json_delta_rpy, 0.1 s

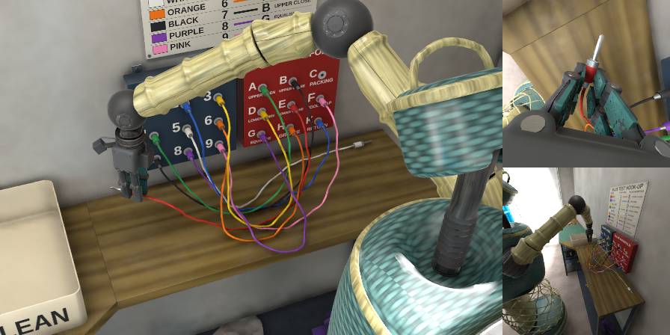R 767 223 960, 4 3 -100, 64 -77 0, 14. Base. Camera -369 601 2007, 65 -40 -64, -52 -86 1

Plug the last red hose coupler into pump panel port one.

{"arm": {"position": {"x": 3.6, "y": -3.5, "z": 12.0}, "rotation": {"roll": 0.0, "pitch": 0.1, "yaw": -3.7}, "grip": 0.00}}
